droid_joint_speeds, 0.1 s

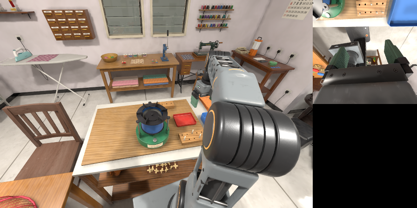R joints 34 -1 97 0 83 -34, 369 -207 392, 0 0 -100, 0 -100 0, 94. Torso joints 506. Base. Camera 21 140 744, 73 -24 -64, -31 -95 0

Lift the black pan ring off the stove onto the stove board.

[-0.30, -0.05, 0.15, 0.00, -0.10, 0.05, 0.43, 0.000, 0.000, 0.000, 0.00]
